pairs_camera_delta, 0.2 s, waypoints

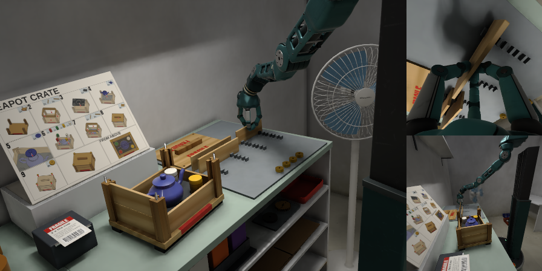R 195 -34 1530, 11 92 37, 72 18 -67, 4, tips 0 -15 152, 7 4 149, -7 4 149. Base. Camera 619, -11 -92 -37

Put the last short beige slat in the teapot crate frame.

position x=-8 y=-26 z=-14 rotation rx=-0.1 ry=-1.2 rz=-0.4 grip=-4 thumb thumb_x=+0 thumb_y=+17 thumb_z=-9 index index_x=-11 index_y=-8 index_z=-8 middle middle_x=+11 middle_y=-8 middle_z=-8 | base forward=+0 left=+0 turn_left=+0.0
